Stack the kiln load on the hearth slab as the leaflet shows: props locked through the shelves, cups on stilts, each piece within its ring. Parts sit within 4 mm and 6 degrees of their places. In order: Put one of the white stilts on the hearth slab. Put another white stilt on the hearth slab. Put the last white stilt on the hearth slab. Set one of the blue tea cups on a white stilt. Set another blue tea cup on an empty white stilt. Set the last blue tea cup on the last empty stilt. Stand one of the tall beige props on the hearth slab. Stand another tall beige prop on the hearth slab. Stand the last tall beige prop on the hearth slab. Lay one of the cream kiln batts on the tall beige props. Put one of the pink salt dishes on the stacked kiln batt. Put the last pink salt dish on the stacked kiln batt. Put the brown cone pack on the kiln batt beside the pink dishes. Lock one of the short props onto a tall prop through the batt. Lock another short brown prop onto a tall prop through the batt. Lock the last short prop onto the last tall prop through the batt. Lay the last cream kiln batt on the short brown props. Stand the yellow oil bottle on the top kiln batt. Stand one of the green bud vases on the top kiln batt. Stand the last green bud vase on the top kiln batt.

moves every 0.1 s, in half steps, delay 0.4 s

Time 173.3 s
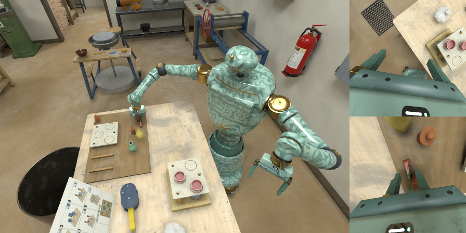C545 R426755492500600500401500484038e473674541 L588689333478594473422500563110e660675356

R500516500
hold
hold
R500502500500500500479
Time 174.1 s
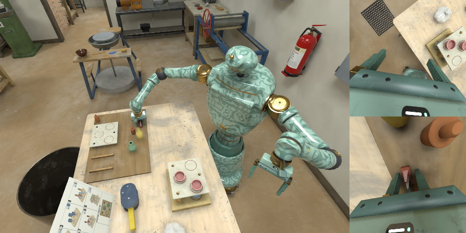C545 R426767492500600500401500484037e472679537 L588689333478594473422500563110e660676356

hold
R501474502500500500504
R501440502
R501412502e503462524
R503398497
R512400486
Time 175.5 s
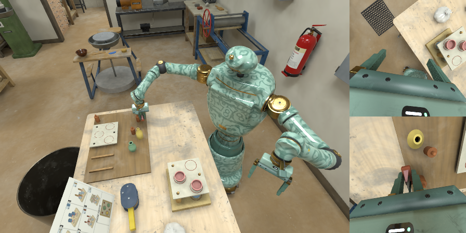C545 R439737477499600500401499485021e472669540 L588689333479594473422500563110e660676356

R571490418
R570492420501498498500
R570492420
R570492419500500500500
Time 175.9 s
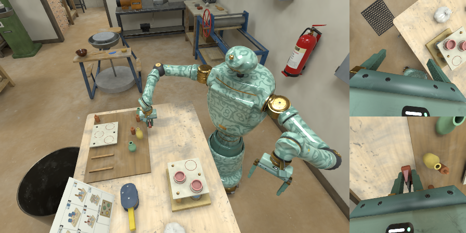C545 R454735458499600500401499485021e469668528 L588689333479594473422500563110e660676356

R568490419
R570490419
R570492420
R568492421
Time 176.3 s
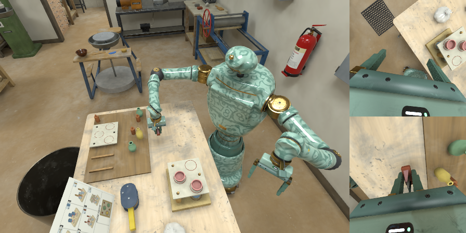C545 R469734440500600501401500484021e467667511 L588689333479594473422500563110e660676355

R568492419
R570492419
R570490419
R568490419
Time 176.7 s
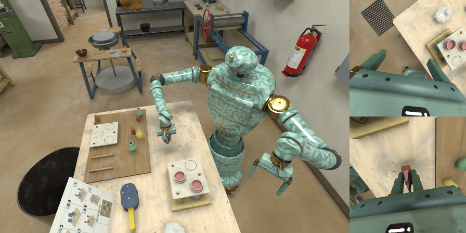C545 R485732422500600501401500484021e470666491 L588689333479594473422500563110e660676355

R570490419
R568490419
R566492422
R552494438
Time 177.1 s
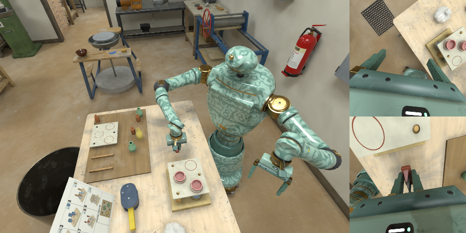C545 R498730406500600501401500484021e476665476 L588689333479594473422500563110e660676355

R537494456
R518496478
R505498494
hold
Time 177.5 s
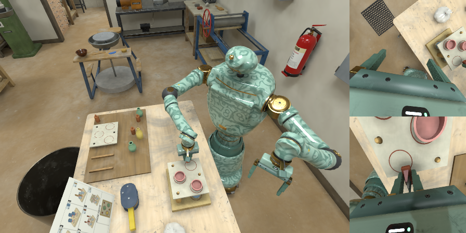C545 R514729387500600501401500484021e491665455 L588689332479594473422500563110e660676355

hold
hold
hold
R499514502
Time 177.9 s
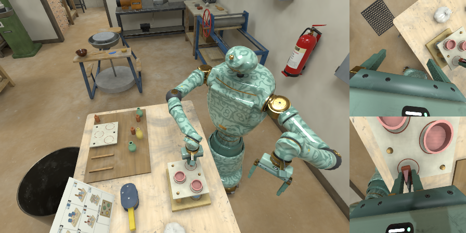C545 R516729384500600500401500484021e494665453 L588689333478594473422500563110e660676356

R499528502498500499500
R498528501
R500522500
R501520502
R501516502
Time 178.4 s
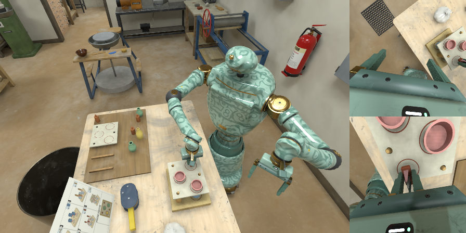C545 R516732385500600500401500484021e494667453 L588689333478594473422500563110e660676356

R500508500
hold
hold
R501502502500500500516
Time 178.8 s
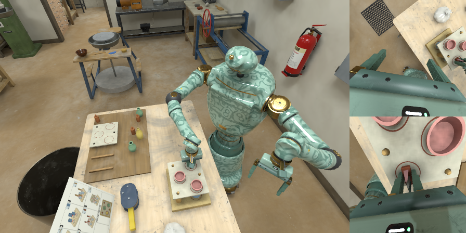C545 R516736385500600499401500484021e494670453 L588689333478594473422500563110e660676356

hold
hold
R498502501
hold
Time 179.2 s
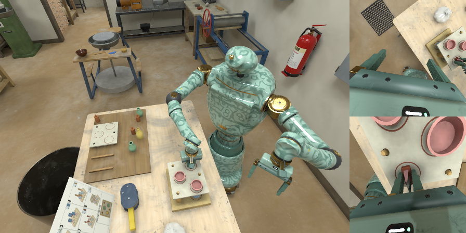C545 R516736385500600499401500484022e494670453 L588689333478594473422500563110e660676356

hold
R498474501
R497444503
R487424512500502500500
R471424528500506500500
R447454547500510500500e457460546
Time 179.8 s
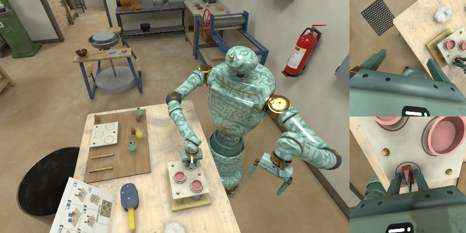C545 R516736385500600500401500484037e494669453 L588689333478594473422500563110e660676356

R429488563502514499505
R421508570502516499500
R421516570502516499503
R423520569502516499500
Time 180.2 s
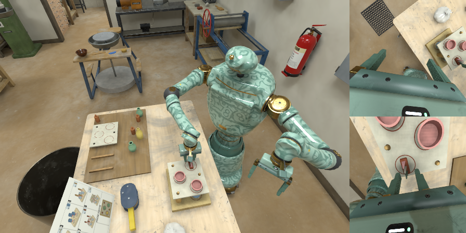C545 R511721388500600499401500487037e487659460 L588689333478594473422500563110e660676356

R422520567500516500503
R422520567500516500500
R423520569502516499504
R423520569502516499500
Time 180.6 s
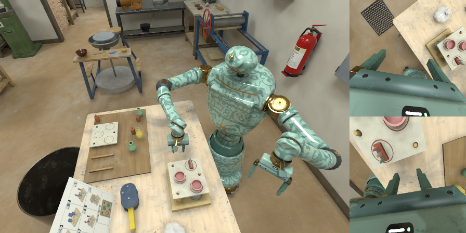C545 R494723403500600499400500499045e476660476 L588689333478594473422500563110e660676356

R422518567501516502503
R422518567501514502500
R424520567502514499500
R422520567500516500500
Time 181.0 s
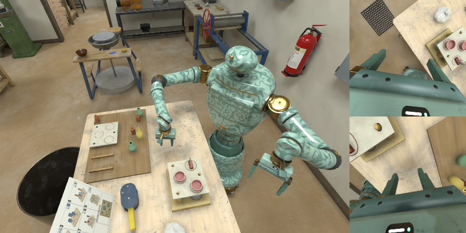C545 R477728418501600499401501511052e470663492 L588689333478594473422500563110e660676356

R424518567501516502500
R424518567501516502500
R424520567500516500500
R422520567500516500500
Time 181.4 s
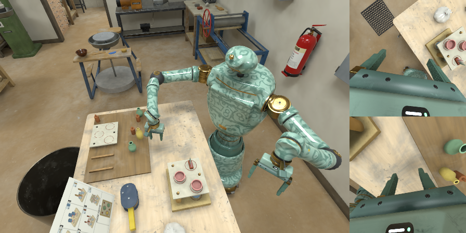C545 R462732431500600500402500521055e467665503 L588689333478594473422500563110e660676356

R422520567500516500500
R421518565501516502500
R423518565501514502500e503504518
R424520567501514502500
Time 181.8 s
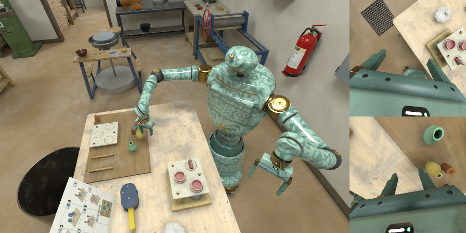C545 R445736446500600500406500533055e467668514 L588689333478594473422500563110e660676356

R425520564501514502500
R440518551501512502500
R458518535501508502500
R477522521502504501500
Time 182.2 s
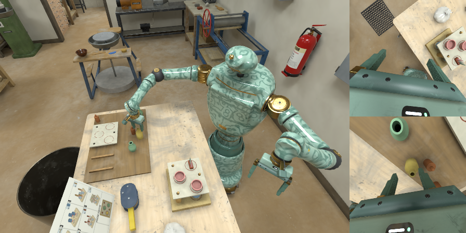C545 R426741463500600500411500545055e467671520 L588689333478594473422500563110e660675356

hold
R501520502505500503500
hold
R502524501
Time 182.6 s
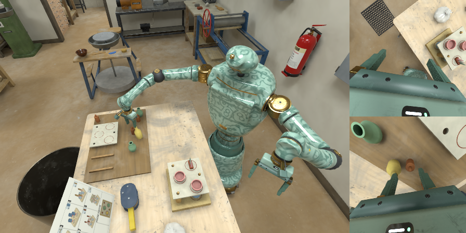C545 R415742472501600498414501551055e468673519 L588689333478594473422500563110e660675356

R504540501507500504500
R506562500510500505500
R504590501512498505500
R489506499500500500500
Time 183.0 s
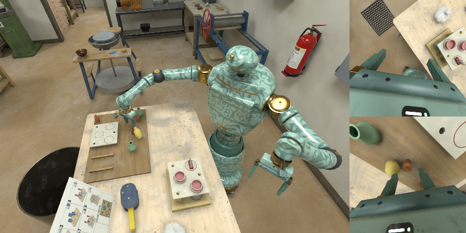C545 R414742473501600498415502552055e468673519 L588689333478594473422500563110e660676356

hold
hold
hold
hold
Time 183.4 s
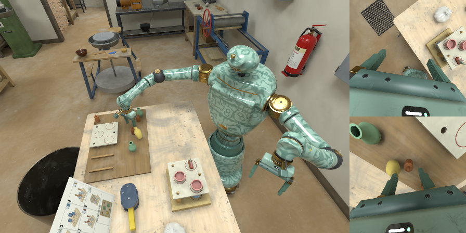C545 R415742472502600496415504552055e468673519 L589689333478594473422500563110e660676356

hold
hold
hold
hold
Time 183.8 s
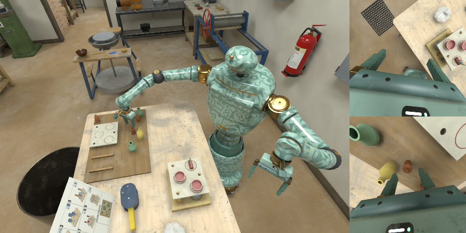C545 R414743472502600497415503552055e468673518 L588689333478594473422500563110e660675356

R502488499497492503500
R502478499493482504495
R502476501489474505500
R502482501487468506500
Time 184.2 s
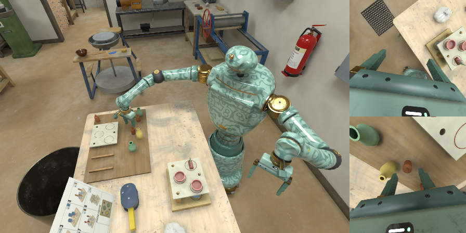C545 R413743472501600497415502552055e468673519 L588689333478594473422500563110e660675356

R502492499485466507500
R502498499485468507500
R504502499485468507500
R504506499485468507497
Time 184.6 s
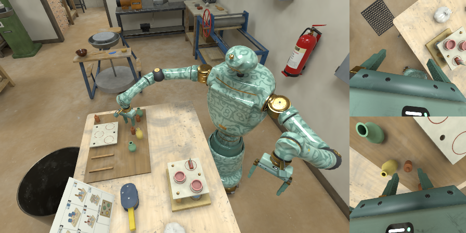C545 R414739472498600491408502539050e468672525 L588689333478594473422500563110e660675356

R502518499489474503500
R502528501492482502500
R502520499
R500506500498498501500
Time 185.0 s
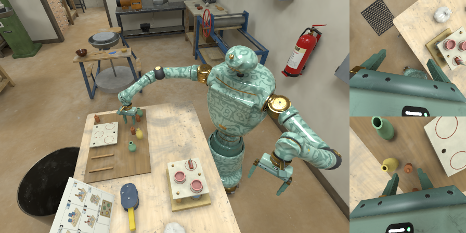C545 R414739471497598480401500514049e469674530 L588689333478594473422500563110e660675356

hold
hold
hold
hold
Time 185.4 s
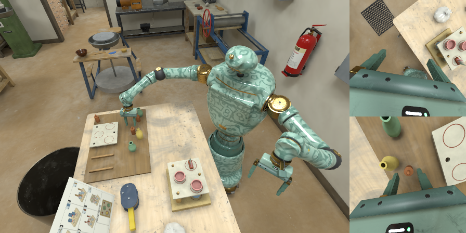C545 R414743471498597475400499503047e470676531 L588689333478594473422500563110e660675356

hold
R501500502
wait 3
R502528499
R502556499499500498500
R499564498
R499558498e501520481
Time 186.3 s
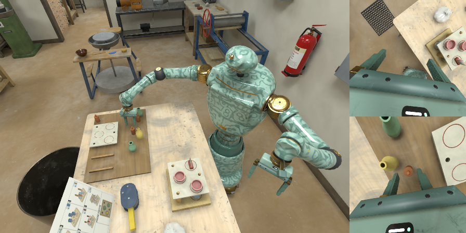C545 R414743472498597475400499503047e470676531 L588689333478594473422500563110e660675356

R501546502e502514487
R501530502
R500514500
R502504499
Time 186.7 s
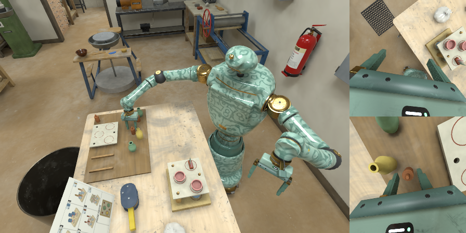C545 R414755471500597474400500503047e470680528 L588689333479594473422500563110e660675356

hold
R501498502500500500460
R500498500498500501460
R500500500498500501460
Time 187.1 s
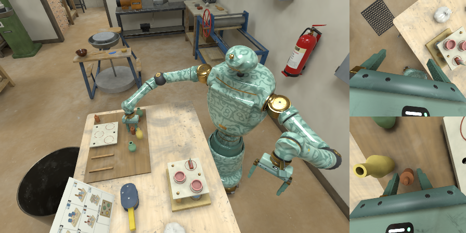C545 R415761471499597474400500503047e470683525 L588689333479594473422500563110e660675356

R500500500500500500490
R500500500500500500490
R500500500500500500490
hold
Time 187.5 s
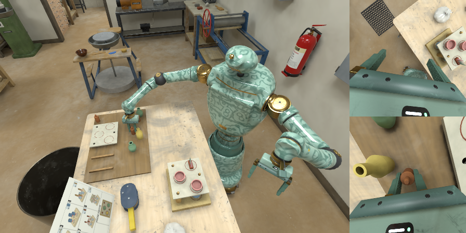C545 R414761471499596474400500503031e470683525 L588689333478594473422500563110e660675356

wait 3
R502470501
R502436501
R501410502
R504398499
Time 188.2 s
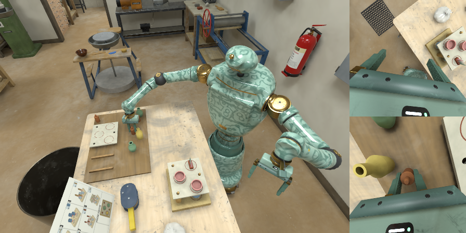C545 R414761471499597474400500503031e470683525 L588689333478594473422500563110e660675356

R515398487
R532408474
R555438454502498499500e500472508
R573468436e499482498
